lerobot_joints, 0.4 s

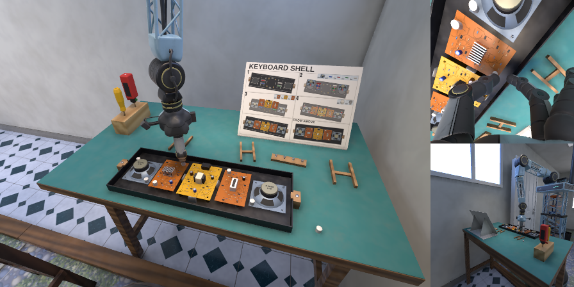R joints 5 74 3 114 28 -9 -74, 521 -18 56, -1 -2 -100, 74 67 -2, 14, tips 0 -18 173, 30 124 157, 0 19 178, -30 124 157. Torso joints 911. Base. Camera 87 -413 523, 69 41 -60, 48 -88 -4
{"j1.pos": 4.8, "j2.pos": 74.4, "j3.pos": 3.2, "j4.pos": 114.3, "j5.pos": 28.3, "j6.pos": -9.1, "j7.pos": -74.3, "grip.pos": 9, "thumb_x.pos": 0.0, "thumb_y.pos": -17.5, "thumb_z.pos": 172.8, "index_x.pos": 30.3, "index_y.pos": 124.4, "index_z.pos": 157.0, "middle_x.pos": 0.0, "middle_y.pos": 19.3, "middle_z.pos": 178.1, "ring_x.pos": -30.3, "ring_y.pos": 124.4, "ring_z.pos": 156.8, "t1.pos": 910.6, "forward.pos": 0.0, "left.pos": 0.0, "turn_left.pos": 0.0}

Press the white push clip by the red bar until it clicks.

{"j1.pos": 6.9, "j2.pos": 74.1, "j3.pos": 5.0, "j4.pos": 115.0, "j5.pos": 29.1, "j6.pos": -10.5, "j7.pos": -76.7, "grip.pos": 16, "thumb_x.pos": 0.0, "thumb_y.pos": -28.5, "thumb_z.pos": 179.0, "index_x.pos": 30.3, "index_y.pos": 124.3, "index_z.pos": 157.3, "middle_x.pos": 0.0, "middle_y.pos": 19.5, "middle_z.pos": 178.0, "ring_x.pos": -30.3, "ring_y.pos": 124.1, "ring_z.pos": 157.3, "t1.pos": 909.4, "forward.pos": 0.1, "left.pos": 0.0, "turn_left.pos": 0.0}
